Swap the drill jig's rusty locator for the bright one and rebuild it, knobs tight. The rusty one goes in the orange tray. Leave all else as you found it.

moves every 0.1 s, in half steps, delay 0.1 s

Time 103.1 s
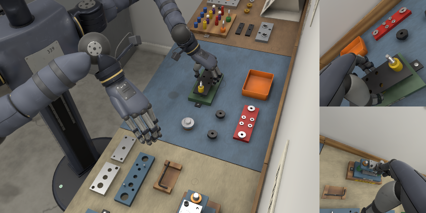C548 R471651371500600500568500427096t515488623i521606624m504606625r487607622l472604602e384627354 L524717475501600499409502542049t515485624i523420625m506420625r491460561l479460556e472647558

hold
Lr500499497l500499498
L500498498
hold
Lr500499499l500499498
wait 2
L500484500m499523493r499499499
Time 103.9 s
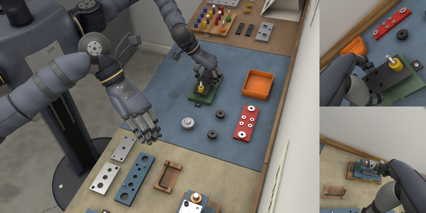C548 R470651371500600500568500427096t515488623i521606624m504606625r487607622l472604602e384627354 L524717475501600500409501541049t515485624i524420625m507420625r490459557l478458551e472647558

L500472500
L500464500
L498458500
L498458500e492506504
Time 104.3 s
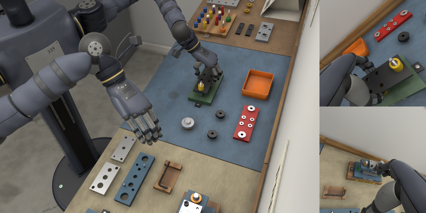C548 R471651371500600500568500427096t515488623i521606624m504606625r487607622l472604602e384627354 L524712475501600499409502541049t515485624i524420625m506420625r490458556l478458551e471647559

L500462500e494510504
L500464500e496504504
L498464500
L498464498
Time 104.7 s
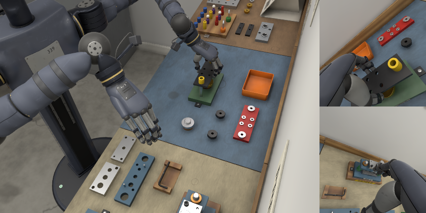C548 R471651371500600500568500427096t515488623i521606624m504606625r487607622l472604602e384627354 L524704475502600499409502541049t515485624i523420625m506420625r490458556l478458551e470648560

L496464498
L498464496
L500466490
L502472468
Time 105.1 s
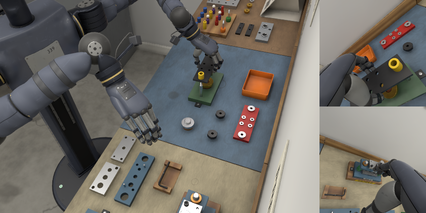C548 R471651371500600500568500427096t515488623i521606624m504606625r487607622l472604602e384627354 L524697474502600499409502541049t515485624i523420625m506420625r490458556l478458551e471648560

L503482444
L504500420
L505514406
L505522402
